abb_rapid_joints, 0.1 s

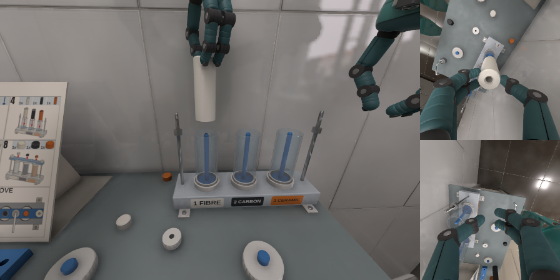R joints 94 80 -73 115 -76 89 44, 402 -262 1043, 0 -1 -100, -98 -21 0, 16, tips 0 -17 145, 12 16 147, -12 16 147. L joints 110 29 -71 67 -78 100 88, 498 -9 1107, -1 0 -100, 90 44 -1, 32, tips 0 25 145, 12 -24 146, -12 -24 146. Torso joints 485. Base. Camera 201 -4 1077, 92 -4 -39, -5 -100 0
T_ROB_R: MoveAbsJ [93.8,79.8,-73.1,115.1,-76.1,89.4,43.7], vmax, fine, tool0;
T_ROB_R: g_MoveTo 16.2;
T_ROB_R: Set_thumb [0.0,-17.5,145.2];
T_ROB_R: Set_index [11.5,16.0,147.1];
T_ROB_R: Set_middle [-11.5,15.7,146.6];
T_ROB_L: MoveAbsJ [109.8,29.0,-71.2,66.6,-77.6,99.7,88.3], vmax, fine, tool0;
T_ROB_L: g_MoveTo 31.6;
T_ROB_L: Set_thumb [0.0,24.7,145.1];
T_ROB_L: Set_index [11.5,-23.7,146.5];
T_ROB_L: Set_middle [-11.5,-24.4,146.3];
Set_torso [484.7];
Set_base [0.0,0.0,0.0];

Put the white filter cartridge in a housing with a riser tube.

T_ROB_R: g_MoveTo 15.9;
T_ROB_R: Set_thumb [0.0,-17.4,145.5];
T_ROB_R: Set_index [11.5,15.8,147.1];
T_ROB_R: Set_middle [-11.5,15.1,146.4];
T_ROB_L: MoveAbsJ [108.5,29.2,-71.6,68.1,-78.3,98.3,88.9], vmax, fine, tool0;
T_ROB_L: g_MoveTo 17.1;
T_ROB_L: Set_thumb [0.0,14.9,142.5];
T_ROB_L: Set_index [11.5,-16.5,144.9];
T_ROB_L: Set_middle [-11.5,-15.8,144.3];
Set_base [0.1,0.0,0.0];
